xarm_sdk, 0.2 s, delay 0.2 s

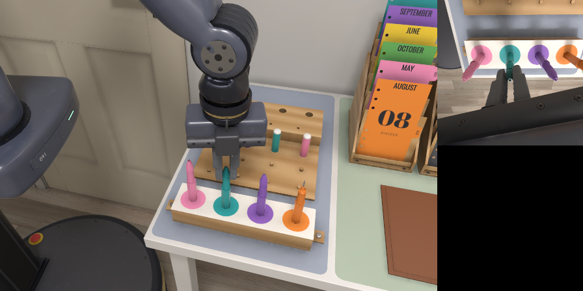R 504 -56 122, 0 0 -100, 99 12 0, 12. Base. Camera 535 -436 537, -8 72 -69, 100 10 -2
arm.set_servo_cartesian([503.7, -56.5, 122.5, 179.8, 0.1, 97.0])
arm.set_gripper_position(90)
base.move(0.0, 0.0, 0.0)

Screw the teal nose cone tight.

arm.set_servo_cartesian([503.5, -57.1, 121.9, 179.5, 0.0, 47.6])
arm.set_gripper_position(68)
base.move(-0.2, 0.0, 0.0)
